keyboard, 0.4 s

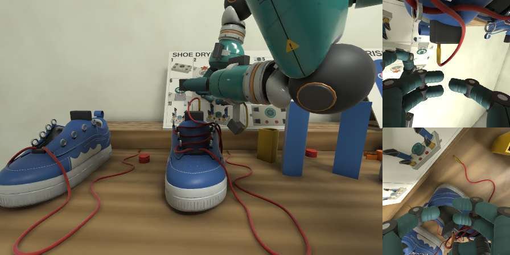R 61 15 429, -22 98 3, 70 18 -69, 17, tips 0 -18 129, 12 17 130, -12 17 130. L 4 -25 372, -61 -3 79, -79 2 -61, 6, tips 0 12 130, 12 -11 130, -12 -11 130. Base. Head 0 10. Camera 157, 0 17 98, 100 0 0

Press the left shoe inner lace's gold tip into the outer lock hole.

L> a1 f1 w1 k1 j1
